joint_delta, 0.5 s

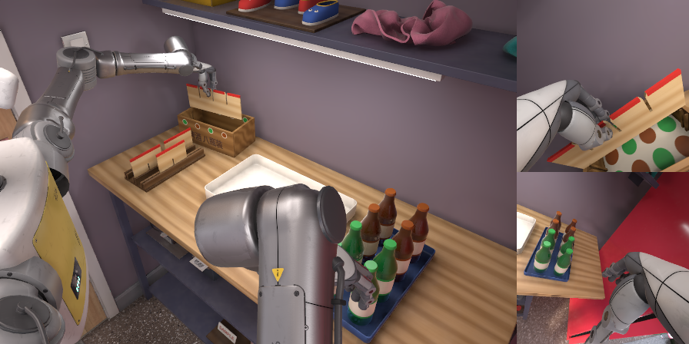R joints 55 77 -15 125 -101 100 -127, 482 -276 1215, 0 0 -100, 100 0 0, 104, tips 9 -10 133, 25 112 135, 7 113 135, -11 113 131. L joints 34 95 -46 75 78 -44 39, 584 810 1063, 6 0 -100, -80 -59 -5, 0, tips 17 -42 134, 26 -57 135, 7 -57 135, -11 -46 60. Torso joints 768. Base. Camera 302 -557 1694, 26 76 -60, 94 -34 -2

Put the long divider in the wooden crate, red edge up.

L475493505484534541477500t498482493i497510496m499508496r500500500 B500500500
